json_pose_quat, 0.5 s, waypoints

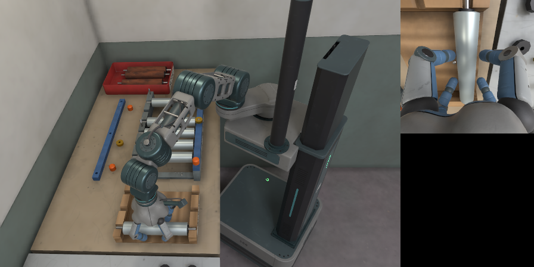R 102 639 49, 0 0 -100, 19 98 0, 70, tips 0 -45 158, 45 0 157, 0 45 157, -45 0 157. Base. Camera -333 914 933, 45 -54 -71, -80 -60 -5
{"arm": {"position": [0.102, 0.639, 0.049], "rotation": [0.000, 0.095, 0.996, -0.001], "gripper": 0.070, "thumb": [0.000, -0.045, 0.158], "index": [0.045, 0.000, 0.157], "middle": [0.000, 0.045, 0.157], "ring": [-0.045, 0.000, 0.157]}, "base": [0.000, 0.000, 0.000]}

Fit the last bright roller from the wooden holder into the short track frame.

{"arm": {"position": [0.102, 0.639, 0.041], "rotation": [0.002, 0.095, 0.996, 0.002], "gripper": 0.062, "thumb": [0.000, -0.040, 0.158], "index": [0.041, 0.000, 0.157], "middle": [0.000, 0.041, 0.157], "ring": [-0.041, 0.000, 0.157]}}
